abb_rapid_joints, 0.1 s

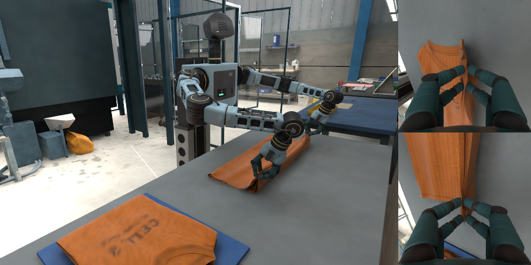R joints 71 44 -78 71 89 -107 27, 473 -295 78, -42 0 -91, 91 0 -42, 0, tips 18 -10 129, 19 6 127, -19 8 128, -19 -9 129. L joints 71 45 -77 71 -92 106 26, 472 306 77, -41 0 -91, 91 0 -41, 1, tips 19 11 128, 19 -6 127, -19 -8 128, -19 9 128. Torso joints 690. Base. Camera 794 -1022 486, -61 73 -31, 77 64 -2
T_ROB_R: MoveAbsJ [71.2,43.6,-77.7,70.8,88.7,-106.5,27.5], vmax, fine, tool0;
T_ROB_R: g_MoveTo 0.0;
T_ROB_R: Set_thumb [18.4,-10.1,128.6];
T_ROB_R: Set_index [18.6,5.5,126.7];
T_ROB_R: Set_middle [-18.6,8.2,128.1];
T_ROB_R: Set_ring [-18.6,-8.9,129.1];
T_ROB_L: MoveAbsJ [70.6,44.8,-76.8,71.0,-92.1,106.5,26.4], vmax, fine, tool0;
T_ROB_L: g_MoveTo 0.9;
T_ROB_L: Set_thumb [18.6,10.9,128.4];
T_ROB_L: Set_index [18.6,-6.2,127.0];
T_ROB_L: Set_middle [-18.6,-7.7,128.0];
T_ROB_L: Set_ring [-18.6,8.8,127.9];
Set_torso [689.6];
Set_base [0.0,0.0,0.0];

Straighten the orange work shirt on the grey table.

T_ROB_R: MoveAbsJ [70.7,38.5,-78.7,61.6,86.9,-105.2,23.2], vmax, fine, tool0;
T_ROB_R: Set_thumb [18.4,13.8,114.5];
T_ROB_R: Set_index [18.6,-25.0,102.9];
T_ROB_R: Set_middle [-18.6,-25.6,102.4];
T_ROB_R: Set_ring [-18.6,26.9,101.6];
T_ROB_L: MoveAbsJ [70.3,39.4,-78.0,61.0,-93.5,105.4,21.7], vmax, fine, tool0;
T_ROB_L: g_MoveTo 0.0;
T_ROB_L: Set_thumb [18.5,-12.4,114.5];
T_ROB_L: Set_index [18.6,25.2,103.6];
T_ROB_L: Set_middle [-18.6,25.4,103.5];
T_ROB_L: Set_ring [-18.6,-25.8,102.8];
Set_base [-0.2,0.0,0.0];
